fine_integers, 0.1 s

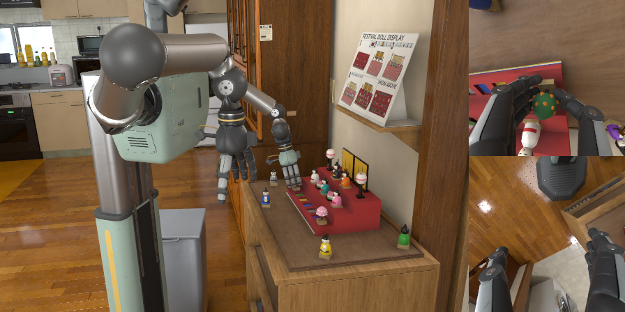R 336 -185 370, 0 0 -100, 0 100 0, 126, tips 0 -75 145, 23 74 147, 0 74 147, -23 74 147. L 300 598 74, 27 -6 -96, -21 97 -12, 22, tips 0 20 144, 23 -16 146, 0 -19 147, -23 -17 146. Base. Camera 675 -1021 727, -35 88 -30, 93 36 -4
33640,-18520,36950,4,-31394,26,12610,0,-7533,14508,2303,7364,14674,0,7364,14674,-2303,7364,14674,29964,59812,7408,-3316,28535,-1348,2173,0,2034,14448,2303,-1641,14581,0,-1909,14670,-2303,-1720,14585,0,0,0

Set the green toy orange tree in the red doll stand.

33659,-18516,36943,2,-31404,9,12610,0,-7529,14510,2303,7361,14675,0,7361,14675,-2303,7361,14675,29997,59814,7586,-3314,28526,-1343,4272,0,3234,14448,2303,-2941,14681,0,-2909,14670,-2303,-2920,14685,4,0,-1
